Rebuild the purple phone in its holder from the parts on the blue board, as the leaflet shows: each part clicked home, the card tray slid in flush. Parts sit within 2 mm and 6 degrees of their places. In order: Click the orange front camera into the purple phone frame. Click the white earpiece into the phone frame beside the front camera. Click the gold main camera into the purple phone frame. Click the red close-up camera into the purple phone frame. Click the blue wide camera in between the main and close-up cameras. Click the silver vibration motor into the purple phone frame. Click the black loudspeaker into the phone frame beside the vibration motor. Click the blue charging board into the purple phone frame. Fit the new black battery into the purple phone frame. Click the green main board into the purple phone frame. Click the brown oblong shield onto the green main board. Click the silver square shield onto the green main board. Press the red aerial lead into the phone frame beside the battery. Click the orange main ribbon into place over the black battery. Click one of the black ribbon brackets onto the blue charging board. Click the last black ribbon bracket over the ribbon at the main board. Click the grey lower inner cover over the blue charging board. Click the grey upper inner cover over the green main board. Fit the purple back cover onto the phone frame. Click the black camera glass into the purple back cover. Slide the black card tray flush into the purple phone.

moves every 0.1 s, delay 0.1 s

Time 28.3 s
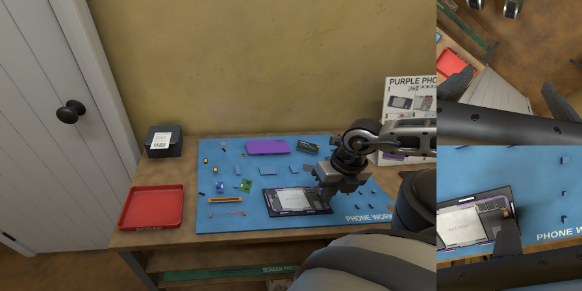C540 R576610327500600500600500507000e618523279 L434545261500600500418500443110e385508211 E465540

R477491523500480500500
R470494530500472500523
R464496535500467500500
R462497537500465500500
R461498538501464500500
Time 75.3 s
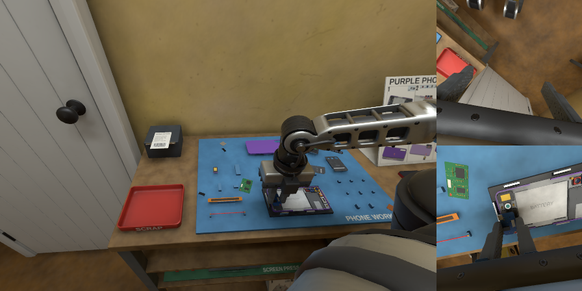C540 R542609323500600500600500505022e608531305 L434545261500600500418500443110e386508211 E465539

hold
hold
hold
R500503500
R500505500
R500505500
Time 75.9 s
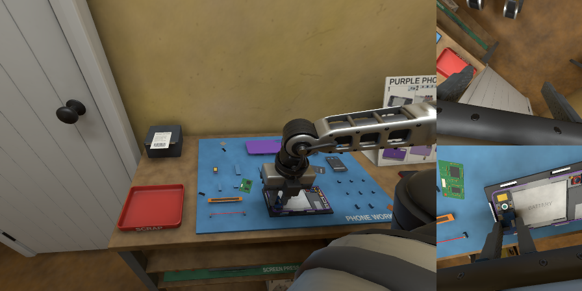C540 R543610323500600500600500505022e608531305 L434545261500600500418500443110e386508211 E465539

R500503501
R500502501
R500501500501500500510
R500500500501500500506
hold
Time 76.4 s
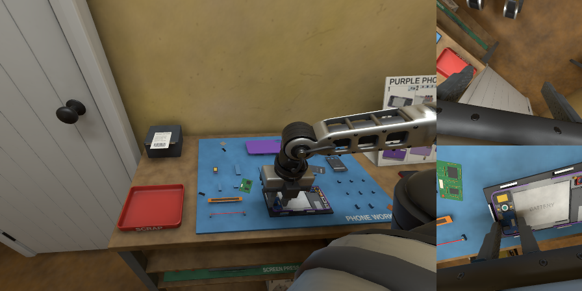C540 R543611323500600500600500505028e608532305 L434545261500600500418500443110e386508211 E465539

hold
R500499500
R500497500
R500495500
R500496500
R499498501
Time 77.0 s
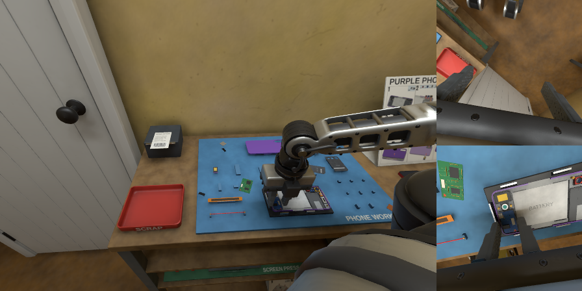C540 R543610323500600501600500505028e608531305 L434545261500600500418500443110e386508211 E465539

R499500501
hold
hold
R500500500499500500472
hold
